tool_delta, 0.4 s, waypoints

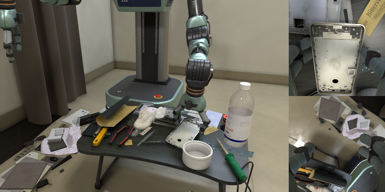R -448 153 759, -15 97 16, -30 -20 93, 73, tips 0 -46 146, 12 45 147, -12 45 147. L 170 425 726, 0 98 19, 80 11 -59, 77, tips 0 47 146, 12 -47 147, -12 -47 147. Camera 727, 0 38 92, 100 0 0

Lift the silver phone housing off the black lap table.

R500500500500500500501t500500500i500500500m500500500 L500500498500501500484t500483498i500514499m500515499
